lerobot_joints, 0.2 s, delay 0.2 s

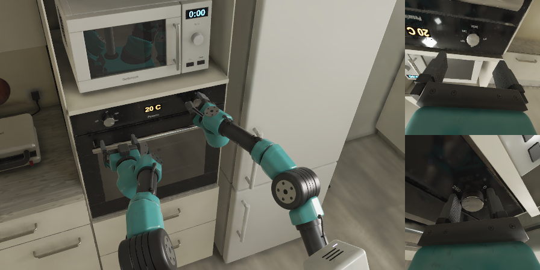R joints -12 49 49 57 -19 50, 943 -175 1239, 100 -6 1, -4 -58 81, 54. L joints -15 35 80 27 -27 -48, 842 170 1239, 100 -6 0, 6 100 6, 94. Camera -184 407 2201, 66 -36 -66, -45 -89 4
{"right_j1.pos": -12.4, "right_j2.pos": 49.3, "right_j3.pos": 49.5, "right_j4.pos": 56.8, "right_j5.pos": -18.9, "right_j6.pos": 49.7, "right_grip.pos": 57, "left_j1.pos": -15.1, "left_j2.pos": 35.1, "left_j3.pos": 80.4, "left_j4.pos": 27.1, "left_j5.pos": -26.8, "left_j6.pos": -47.7, "left_grip.pos": 100}

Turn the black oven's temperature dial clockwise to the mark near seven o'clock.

{"right_j1.pos": -13.2, "right_j2.pos": 46.6, "right_j3.pos": 56.0, "right_j4.pos": 50.4, "right_j5.pos": -21.7, "right_j6.pos": 56.0, "right_grip.pos": 100, "left_j1.pos": -15.1, "left_j2.pos": 35.1, "left_j3.pos": 80.4, "left_j4.pos": 27.1, "left_j5.pos": -26.8, "left_j6.pos": -47.7, "left_grip.pos": 100}
